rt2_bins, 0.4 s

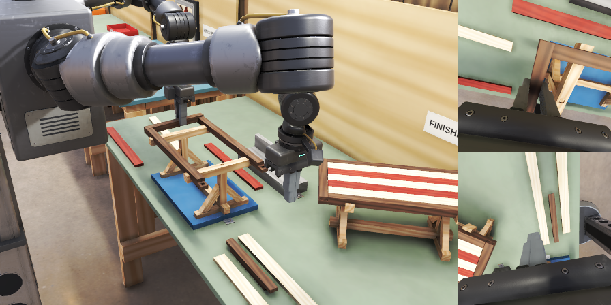R 443 -389 203, 0 0 -100, -100 -3 0, 0. L 445 174 164, -1 0 -100, 1 -100 0, 19. Base. Camera -66 -1016 714, 44 77 -46, 87 -49 1

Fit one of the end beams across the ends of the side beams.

0 128 128 128 128 128 128 255 129 129 121 128 128 128 255 128 128 128
